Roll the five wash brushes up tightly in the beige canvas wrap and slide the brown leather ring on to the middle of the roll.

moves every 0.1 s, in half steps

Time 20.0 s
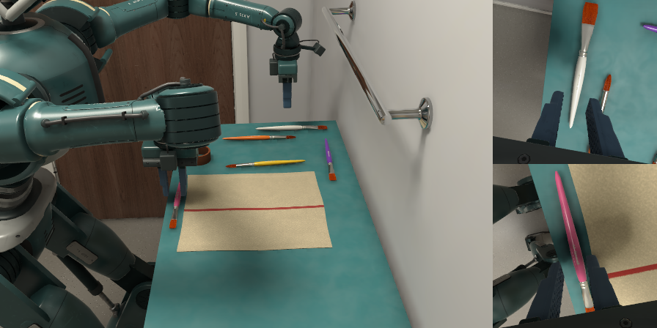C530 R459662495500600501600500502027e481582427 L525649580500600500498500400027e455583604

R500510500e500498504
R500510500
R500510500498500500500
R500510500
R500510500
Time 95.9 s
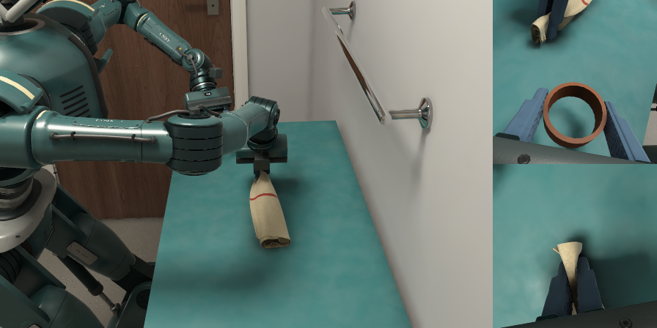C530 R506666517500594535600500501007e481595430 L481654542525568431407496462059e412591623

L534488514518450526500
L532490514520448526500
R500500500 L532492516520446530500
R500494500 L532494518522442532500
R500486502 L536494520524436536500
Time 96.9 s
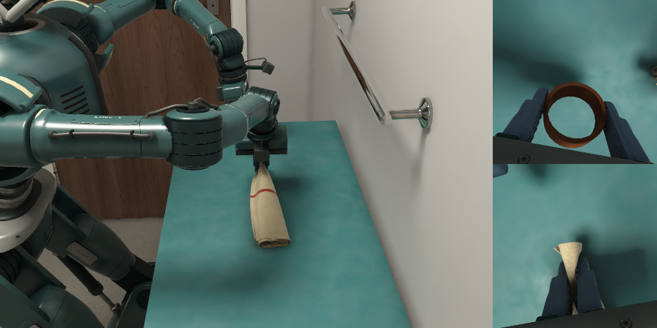C530 R506661517500594535600500501007e481592429 L497652550512599496499496400059e444579611

R500494500e502490506 L514506492490432536500
R500498500498498502500 L510510486476432532500
L510510480470432532500
R500500500500500500500 L510512476466432530500
L510514472466432530500
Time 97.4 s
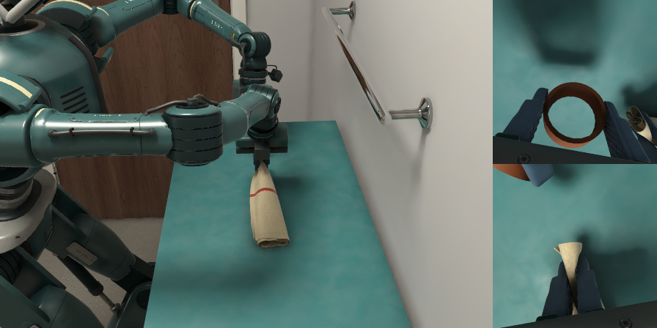C530 R506660517499594534600500502007e481590430 L500654545490596473559484421059e450581607

L510514472466432530500
L512514472468434530500
L512514472468434530500
L514512472466432528500e488524510
L516512474466430528500e484522512
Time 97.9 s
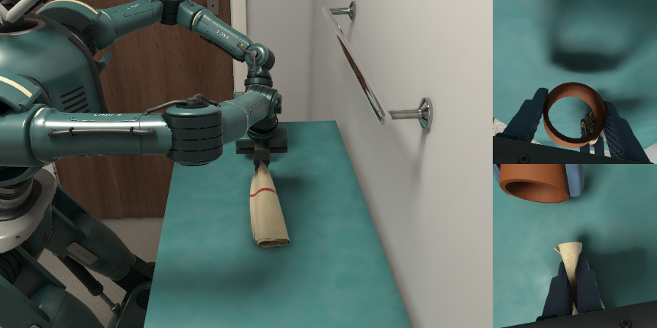C530 R506660517499594534600500502007e481590430 L503658538493580440596490476059e449588609

L516512476470436528500
L510510484480458520500
L504502494492484508500
hold
hold
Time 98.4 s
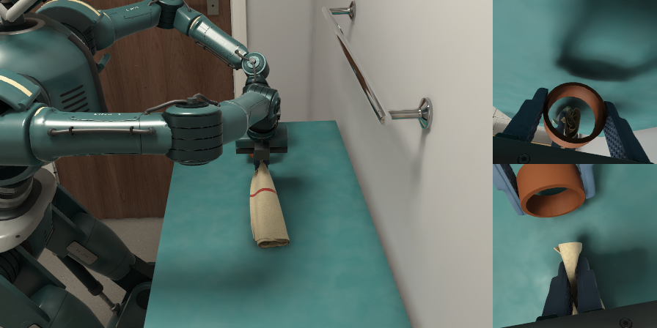C530 R506660517499594534600500502007e481590430 L505659535500572431600501501059e446591611

L500504478488500498500
L500508458478500498500
L500508456480500498500
L500502464488500498500
L500496472
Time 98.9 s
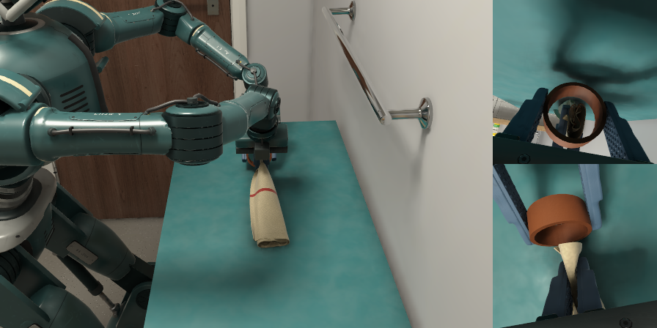C530 R506660517499594534600500502007e481590430 L505660526501562422600499501059e448596609

L500492478502500500500
L500488488508500500500
L500486492512500500500
L498490490520500500500
L500494488528500500500
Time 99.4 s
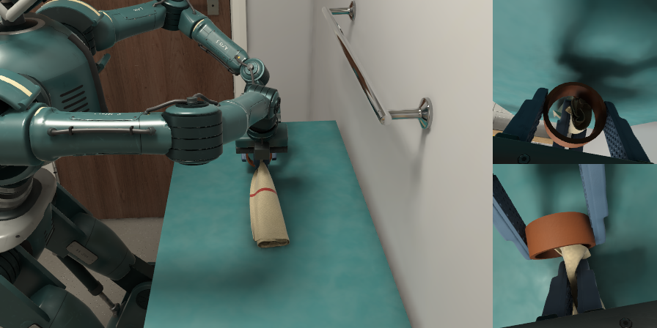C530 R506660517499594534600500502007e481590430 L505658523501571430600499501060e451592607

L500498486532500500500
L500502488532500500500
R500508502 L500508494520500500500
R500514502 L500514498508500500500
R500518500 L500520500
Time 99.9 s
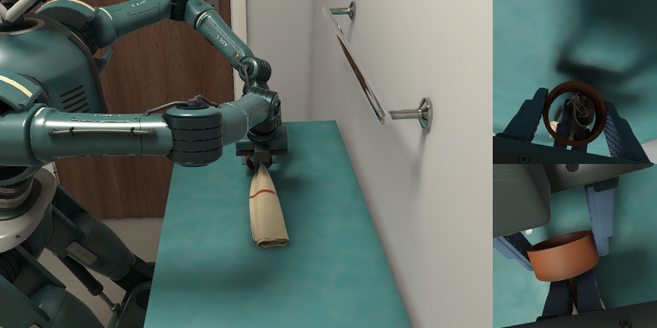C530 R506662517499594534600500502007e481591430 L505660521501583444600499501059e457584602

R500518500 L502518500
L500510500
R500504500 L500504500
hold
hold
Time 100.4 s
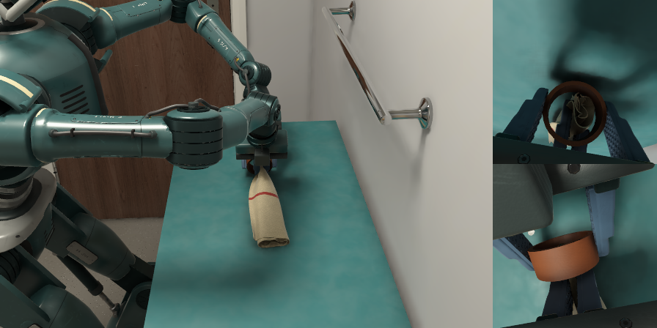C530 R506664517499594534600500502007e481592430 L505662521502583444600499501059e458585601

R500500500500500500511
hold
hold
hold
hold
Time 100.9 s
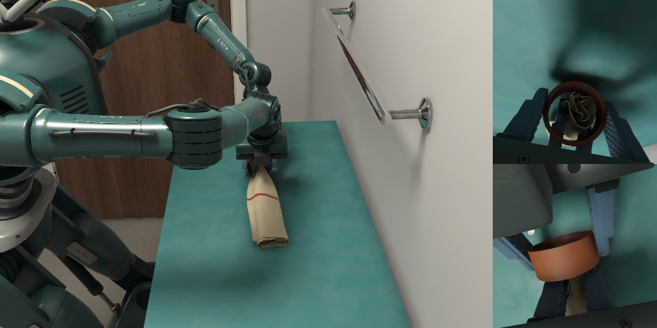C530 R506664517499594534600500502018e481592430 L505662521501583444600499501059e458585601

R502494496
R502486490502500498500
R500480488504502498500
R500478488504502500500
R502472482508500500500
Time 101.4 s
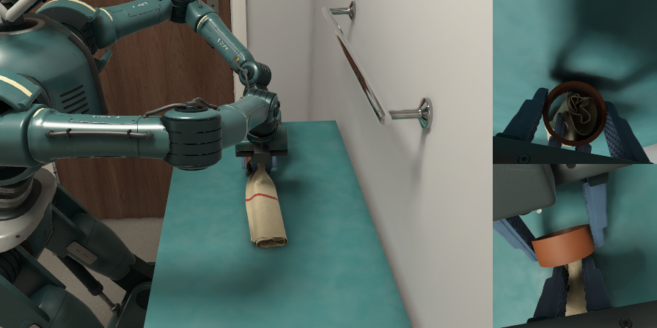C530 R506660515500593537600500501018e481590427 L505662521502583444600499501059e458585601

R502466478514500500500
R500462474518500500500 L500500492
R500462474520500500500 L500500486498500502500
R500464472522500500500 L500502482
R502468474524500500500 L502502482
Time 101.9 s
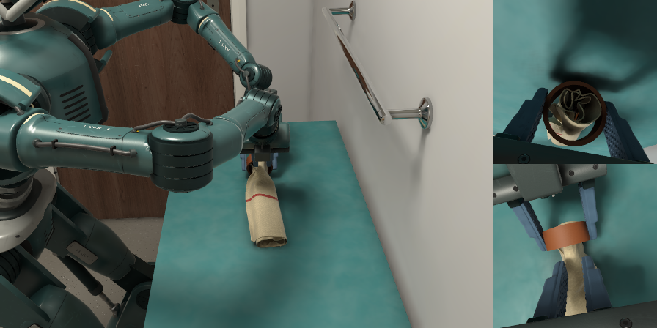C530 R506650508500585552600499501018e479590412 L505662518501582443600500501059e459585600

R502478482518500500500 L502502480498500500500
R500492492 L500502482
L500502488
hold
R500500500
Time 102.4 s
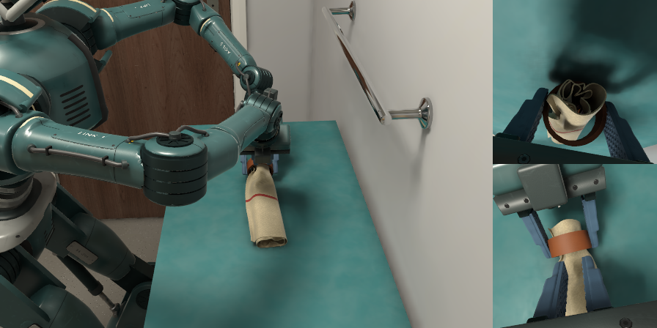C530 R506648506500582557600499501018e477592407 L505663515501582443600500501059e461585598

hold
R500500500500500500540 L500500500500500500510
R500500500500500500540 L500500500500500500509
R500500500500500500540
R500500500500500500540
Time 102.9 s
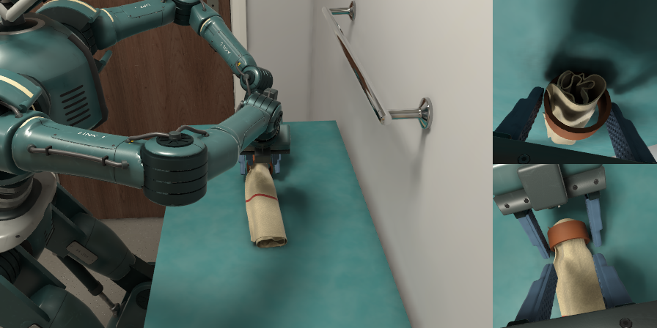C530 R506648506500582557600499501046e477592407 L505663515501582443600500501068e461585598

R500500500500500500536
hold
hold
hold
L500500502
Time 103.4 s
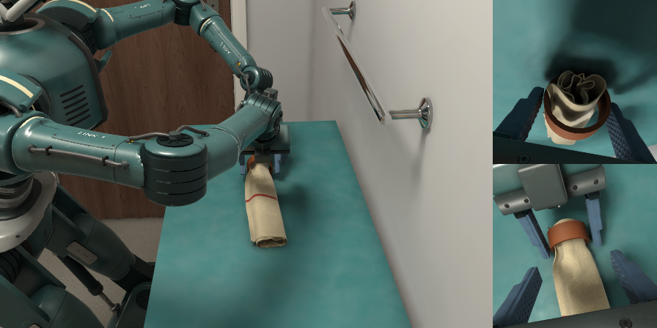C530 R506648506500582557600499501077e477592407 L505663515501582443600500501068e461585598

L500500510504500500500
R500502502 L498502520512500500500
R500516510 L500504524518500500500e504470492
R500534520 L500506524520500500500e508468486
R500544524500500502500 L500512522522500500500
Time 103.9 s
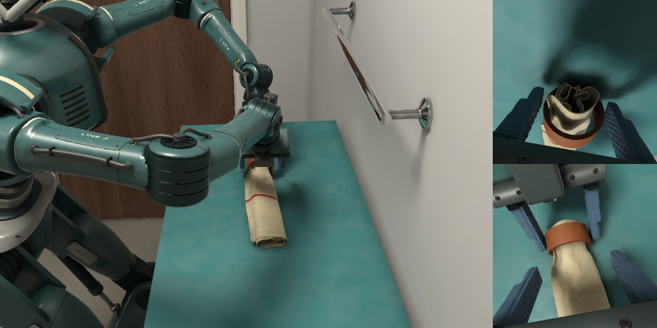C530 R506653509500582557600500501077e477594409 L505664520501589454600500502068e461581597

R498542524 L500514518524500500500
R498534520 L500510510516500500500
R500528518
R502522516 L500502502502500500500
R500520514
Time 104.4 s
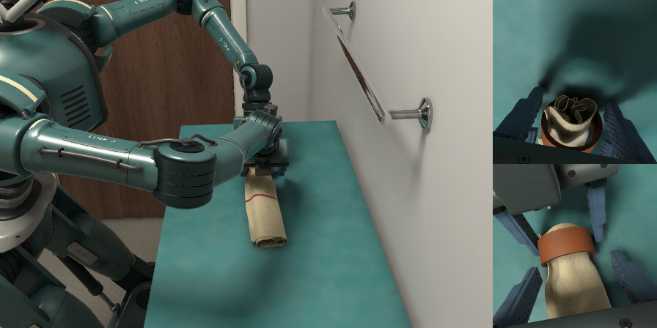C530 R506661514499582557600500501077e479599414 L505666522501593462600500501068e463577594

R500512508
hold
hold
hold
R498502504 L498500506
R496502510500498500500 L496500514e492510512
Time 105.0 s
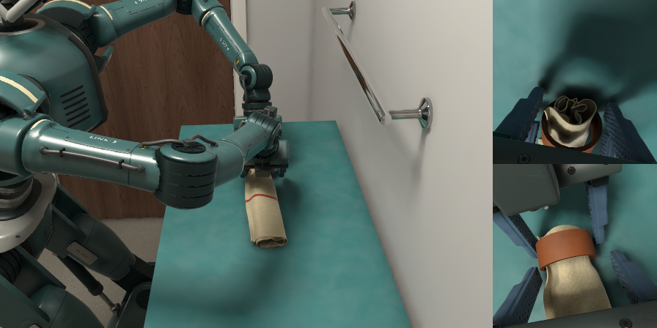C530 R506662515499582557600500501077e479600416 L505666523501593463600500501068e463577594

R494502512 L496500518e488514518
R496500512 L496500518e486514520
R496500510 L496498516e488508516
R496500510 L494500514
R496500508 L496500508
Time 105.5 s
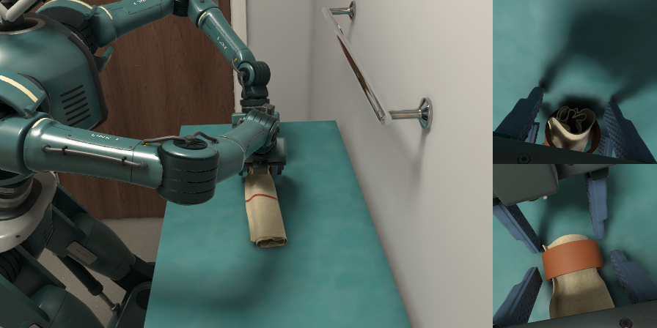C530 R505662518499582557600500502077e479600418 L504665527501593462600500501068e460580598

hold
hold
hold
R500500498500500500477
hold
R500500500
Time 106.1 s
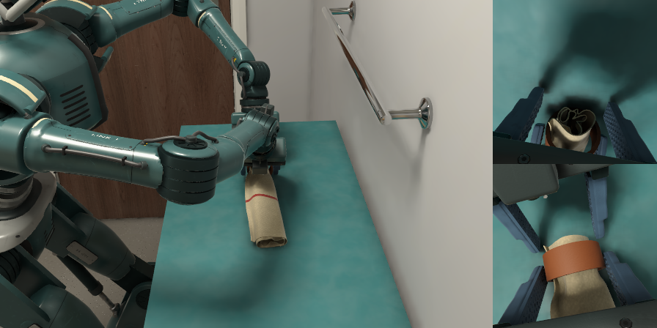C530 R505662518499582557600500502060e479600418 L504665527501593462600500501068e460580598

hold
hold
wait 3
R502500498502500500500
R502500494506502500500
R502498492510502500500 L500500498
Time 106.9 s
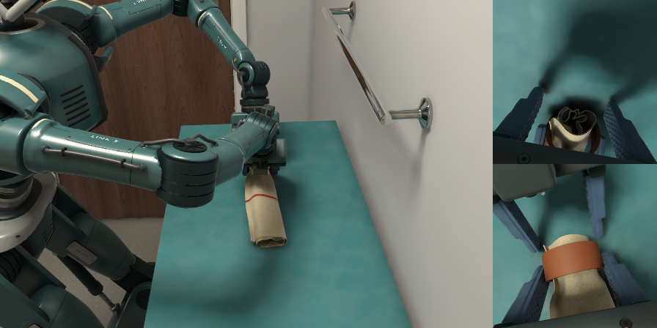C530 R505662518499580560600500501059e479600417 L504665527501593462600500501068e460580598

R502498492510500498500 L502500492500498502500
R502500494508500498500 L502500488
L502500486
L500500488
R500500500 L500500494
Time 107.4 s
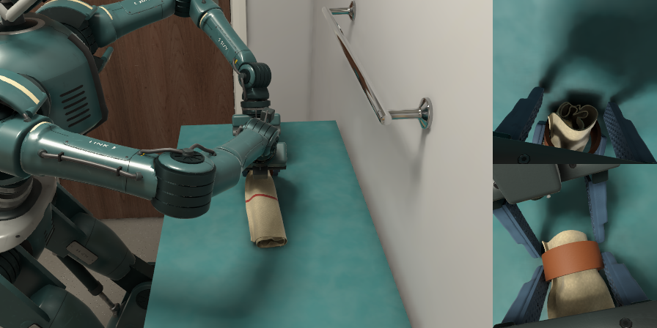C530 R505662517500577563600499501059e478602414 L504665524500593462600501502068e461580596

hold
hold
L500500500500500500460
L500500500500500500460
L500500500500500500460
L500500500500500500460
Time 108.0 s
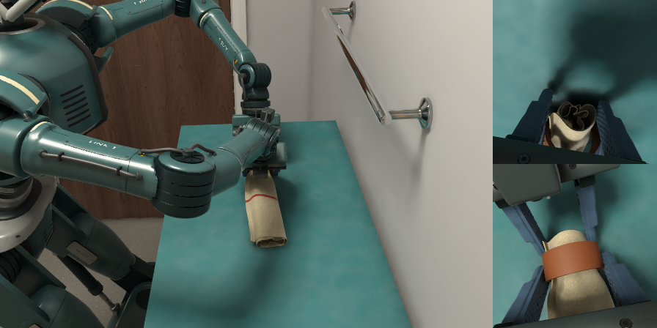C530 R505662517500577563600499501059e478602414 L504665524500593462600501502044e462580596

L500500500500500500460
L500500500500500500490
L500500500500500500490
L500500500500500500490
L500500500500500500490
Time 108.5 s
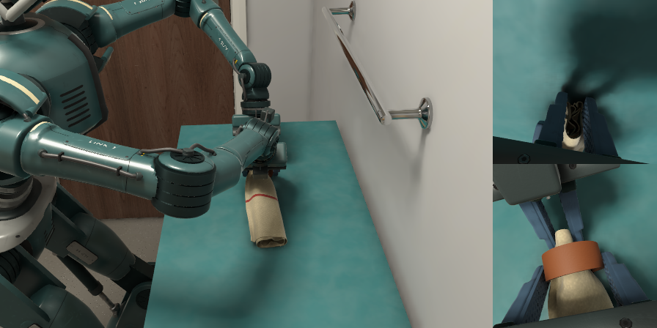C530 R505662517500577563600499501059e478602414 L504665524500593462600501502015e462580596

L500500500500500500491
L500500500500500500492
L500500500500500500495
hold
hold
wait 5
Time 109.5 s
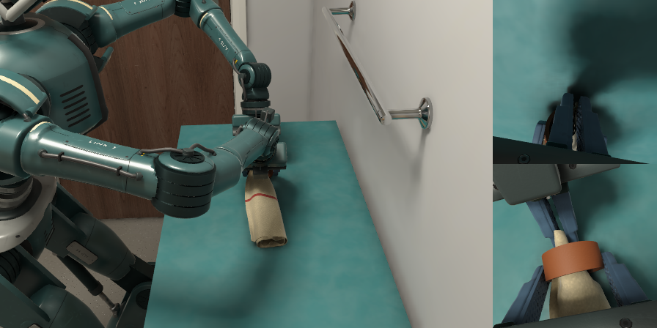C530 R505662517500577563600499501059e478602414 L504665524500593462600501502006e462580596

hold
L500498502
R498498498500500502500 L498496504500502498500
L498490506
R500498498 L500484506
R500498496 L500480506
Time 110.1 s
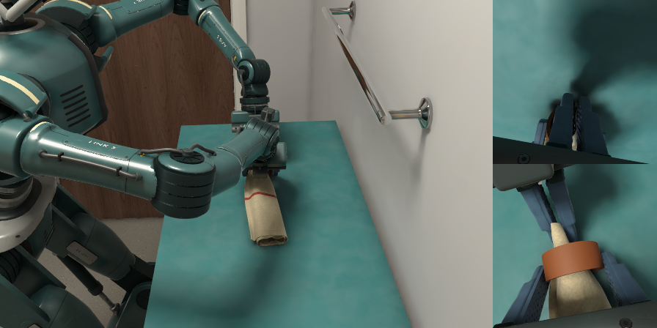C530 R505662516499577563600500501059e478602414 L504663526501593462600500501006e460579598

R500498496 L500480506
R500498496 L500482508
R500498496 L500488510
R500498494 L500494512
R500500492 L500498514
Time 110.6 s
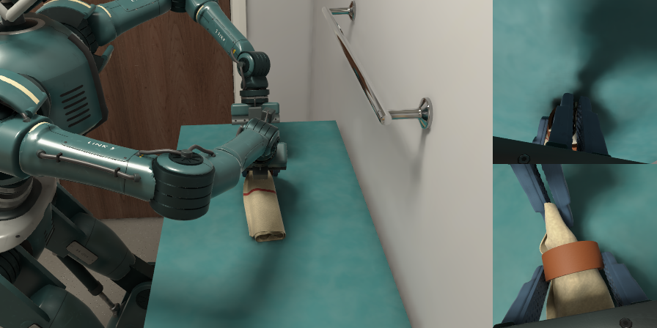C530 R505661515499577563600500501059e478602412 L504660528501593462600500501006e458577600

R500502492 L500498516
R500502490 L500500518
R500502490 L500500520
R500502488 L500500522
R500502488 L500500524
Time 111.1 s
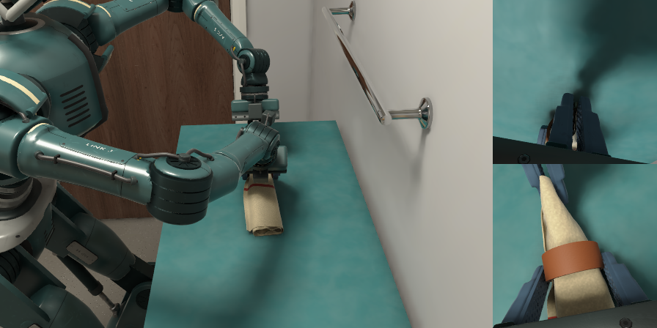C530 R505662512499577563600500501059e477602410 L504660533501593462600500501006e456578602

R500500486 L500500524
R500500486 L498502526
R500500486 L498504526
R500500486 L500510524
R500500488 L500514522502500500500
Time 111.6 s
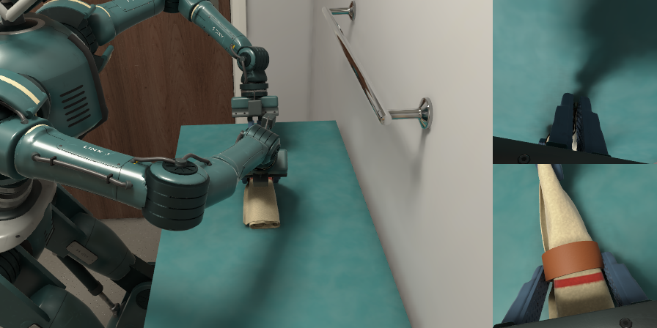C530 R505662509499577563600500501059e476602407 L504661539501593462600500501006e452579606

R500500490 L500518518
R500502494 L500520512
L500516506
hold
hold
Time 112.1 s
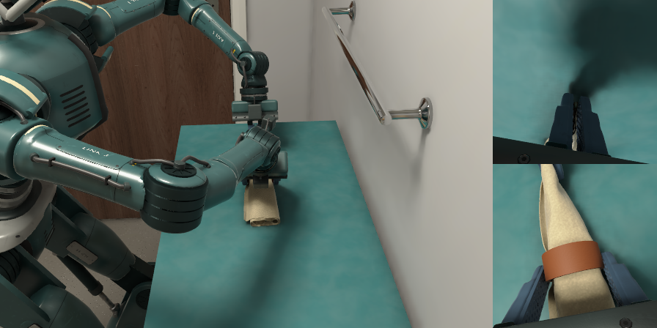C530 R505662508499577563600500501059e475602406 L503664541501593463600500501006e452581606

L500500500
hold
hold
R500500500500500500521 L500500500500500500540
L500500500500500500540
L500500500500500500538
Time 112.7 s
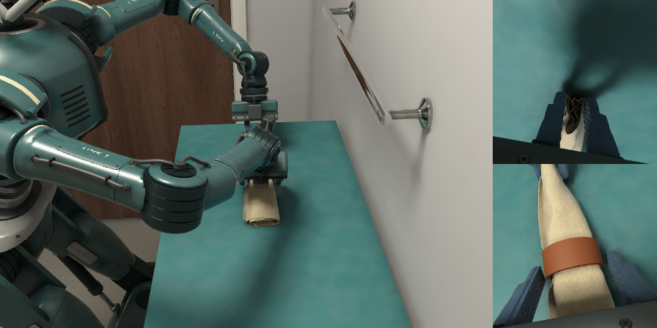C530 R505662508499577563600500501075e475603406 L503664541501593463600500501026e452581606

hold
R500500500
hold
hold
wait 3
R500498498 L500498500
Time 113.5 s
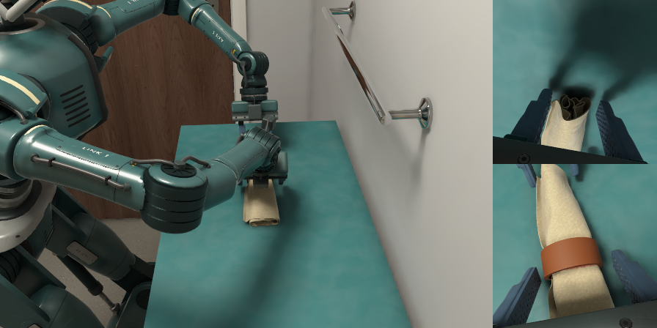C530 R505662508499577563600500501080e475603406 L503664541501593463600500501050e452581606

R500490494 L500488504
R500478488 L500476508
R500464482 L500464510
R502454480 L500456510
R502440478 L500442512
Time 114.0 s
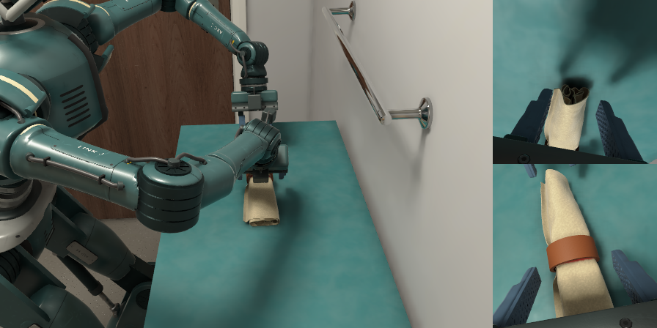C530 R505655504499577564600500501080e475599402 L503658543501593463600499501050e449579608

R500430472e492458472 L498426516
R492430452 L490418528e462474520
R486442428 L478424544e448478528
R480452408 L466428562
R476460400 L460436568
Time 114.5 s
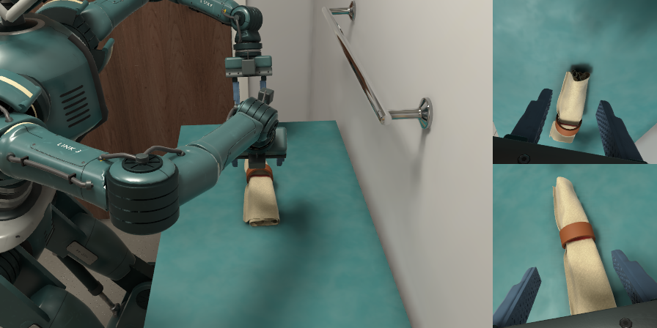C530 R503639489499577563600500501080e468590388 L499638553501593463600499501050e437574614

R476462394 L472458550
R476466400 L488486520
R484480432 L498500502500500502500
R494492474
hold
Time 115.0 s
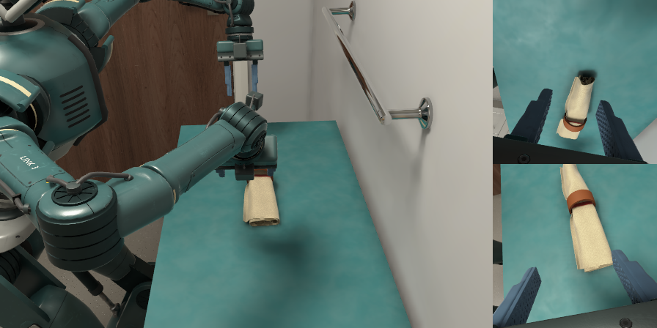C530 R498632470499577564600500501080e455589373 L496633559501593462600500501050e431575617

hold
hold
hold
hold
hold
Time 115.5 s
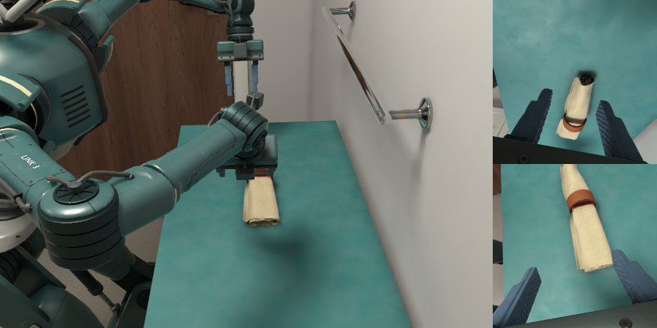C530 R498632470499577564600501501080e455589374 L496633559501593463600500501050e431575617

hold
hold
hold
hold
hold
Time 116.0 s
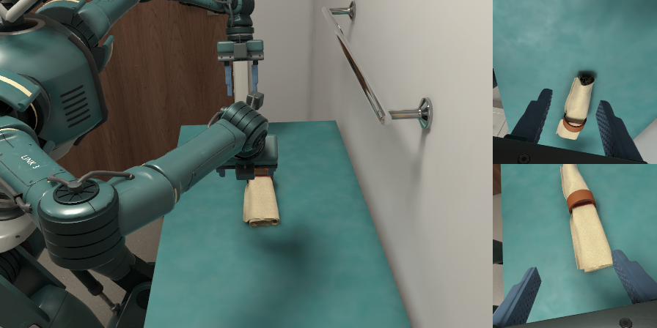C530 R498632470499577564600501501080e455589374 L496633559501593463600500501050e431575617

done
